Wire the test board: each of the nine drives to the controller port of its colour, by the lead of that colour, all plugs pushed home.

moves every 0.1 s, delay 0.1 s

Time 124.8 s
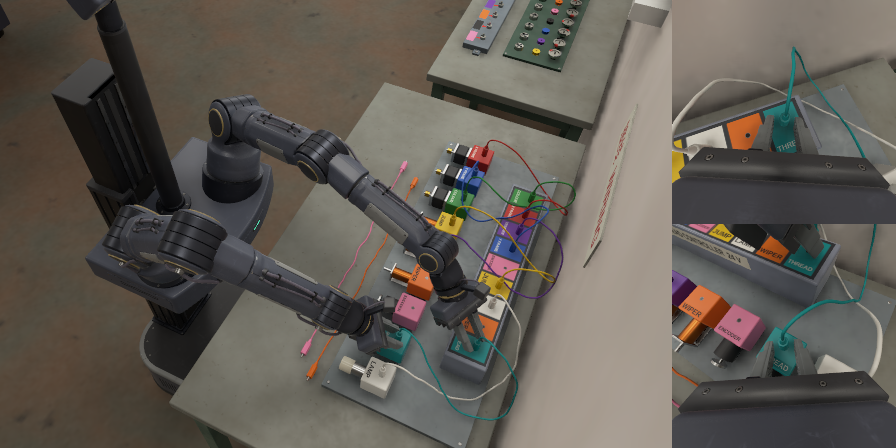C553 R539798396563577511516500401028e445699390 L580792389541577451423500436028e496727466

R488474500 L491474511
R484470499499499501500 L490469516502501500500
R484471499498499503500e485480518 L490471519504501500500
R490483500e493487514 L494482513
R497494501 L498494505
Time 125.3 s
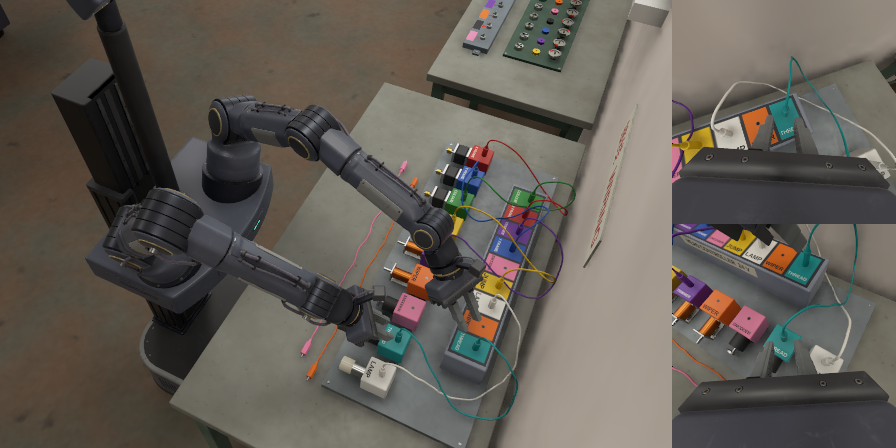C553 R532785395562578510517499401028e436689395 L575778395541578452422502437028e491713471

R500500499499499500497 L500499502501501501497e507502505
R495495500497497503500 L496494512504503501500e505493511
R489488500495496507500 L493485527508505501500
R485487500492494511500 L491483538513507501500
R485491500491493513500 L492487542516508502500
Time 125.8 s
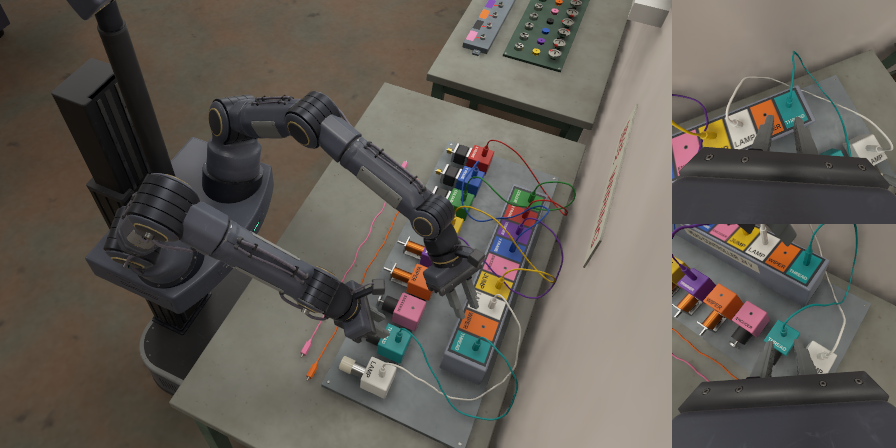C553 R530782394557582509521496402025e434686400 L574774402538581456420505441028e491708475

R487494499490493513500 L493489543517509502500
R487494498490492514500 L494489544517509502500
R486493499490492514500 L493489543517509502500
R485493498490493513500 L493489543517509502500
R485494498490493513500 L493489544517509502500
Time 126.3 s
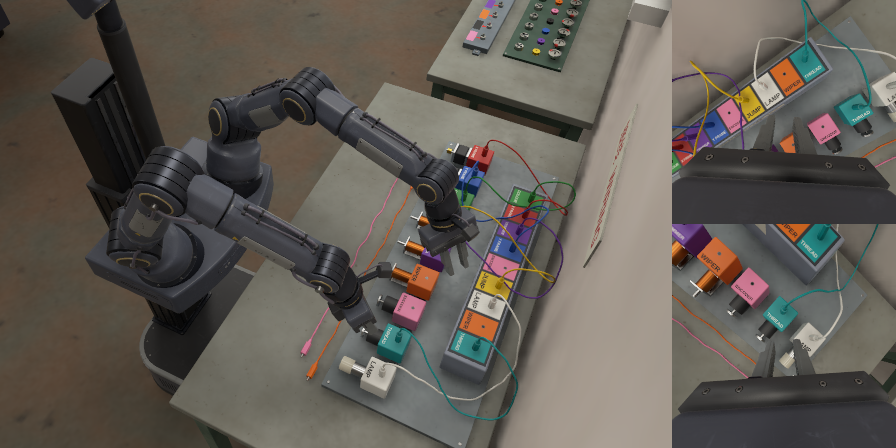C553 R522778393535594499537486408025e436683410 L570768424529593477411517458025e489700482

R486495498490492514500 L493490544517509502500
R486498498490492514500 L493496544517509502500
R486503498490493513500 L493504544517508502500
R485509498490493513500 L493513545517508501500
R485514498491493513500 L493519546517509501500
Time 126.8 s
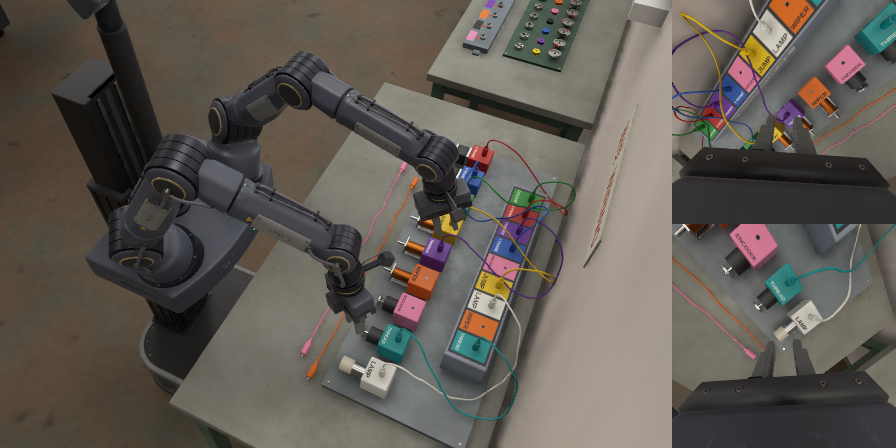C553 R515777392512598484554480418025e440683417 L566765448523597503405523480025e486694487

R485517497491492513500 L494523546517509502500e496499498
R486518497490492513500 L494524546517509502500
R485518497490492514500 L493525547517509502500
R485517497490493514500e520513518 L493525547517508502500
R486516497490493513500 L494524546517508502500
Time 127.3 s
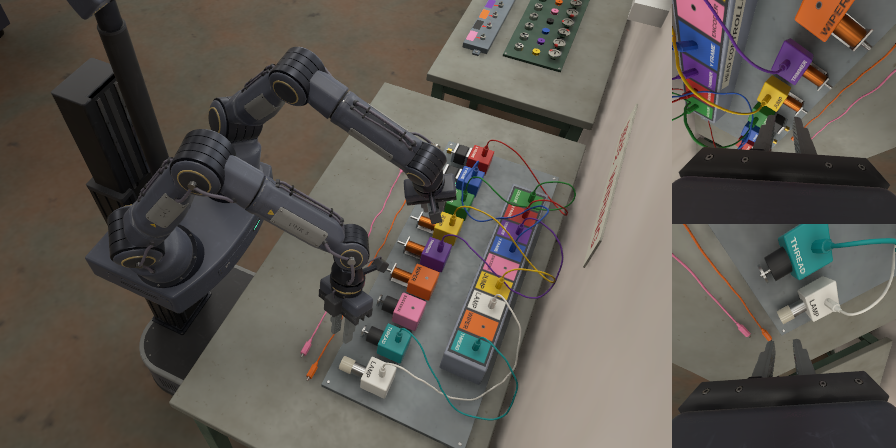C553 R507786390491594466570482431025e448688424 L562778473522593529403522504025e484692487

R486517498490492513500 L494525547517509501500
R486517497491492513500 L494524546516509501500
R486517497491493513500 L494524545517509502500
R486517497490493513500 L494524545517509502500
R486516497490492513500 L494524545517509502500e503518480
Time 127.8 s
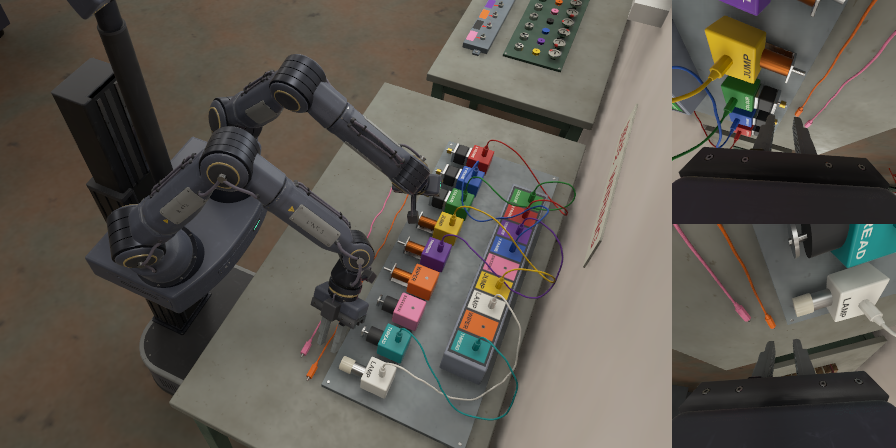C553 R500795388476582448582489444025e457695433 L559792498526581553404513526025e484695483

R487514497491493512500 L495520540515508501500
R489512498492494511500 L495517534513507501500
R493509499494496508500 L496513526510505501500
R495506499497497505500 L497508517506503500500
L498503508503502500500
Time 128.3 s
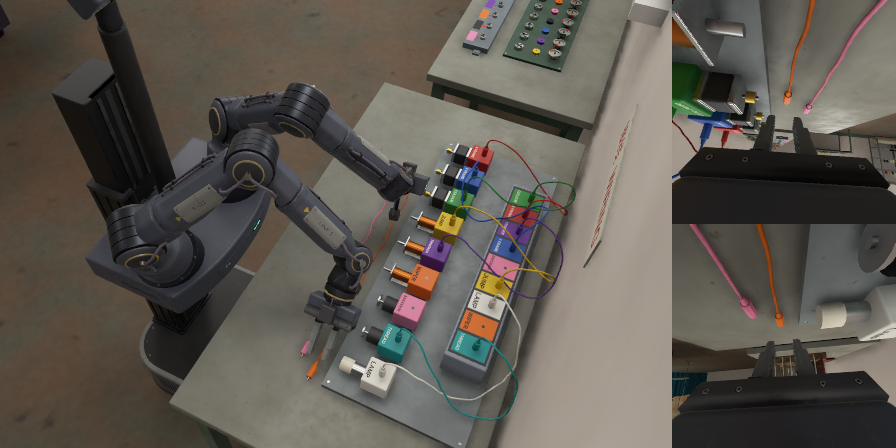C553 R494803386467566432590499456025e465705441 L557803518532566568409501541025e486704474

R498500500499500500500
hold
R499499500500500500500
hold
hold
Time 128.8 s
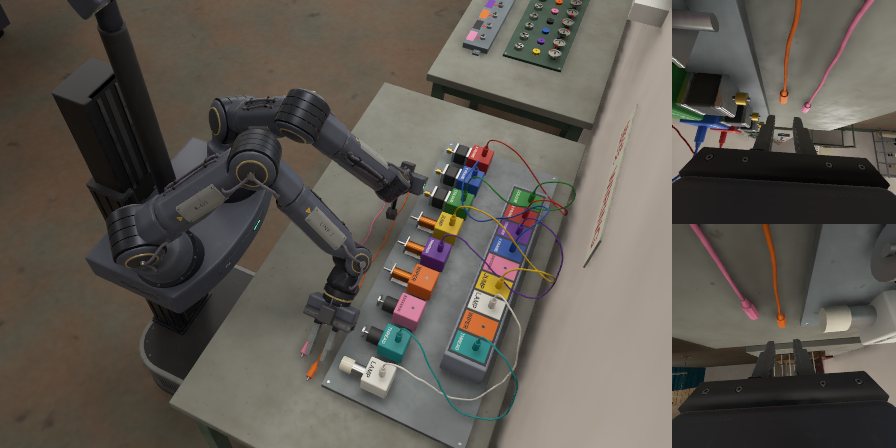C553 R494804386467564431590500457025e465706442 L556804520533564569410500543025e486706473

R499500500
hold
R498500499 L500500499
hold
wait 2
R498503499 L500503502
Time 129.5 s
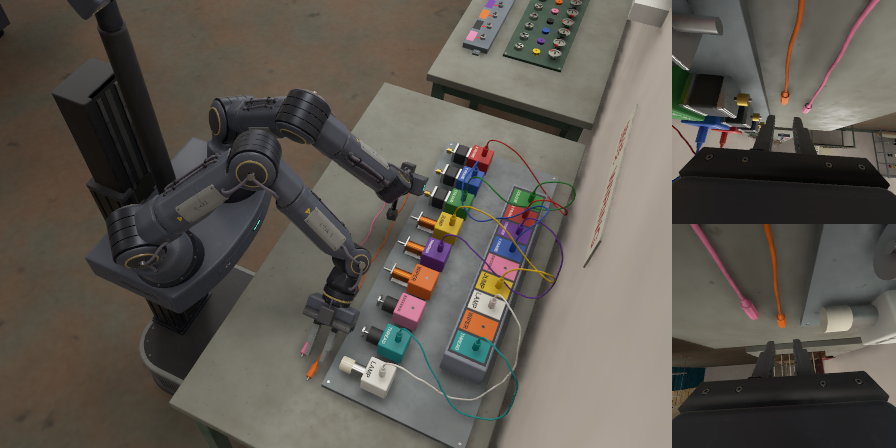C553 R494804386467564431590500457025e465705442 L557804520533564569410500543025e487706473

R497508497 L502507505
R495514494500499500500 L504514508
R494518492 L505519510500501500500
R495519493 L504519509
R497516496 L502515506
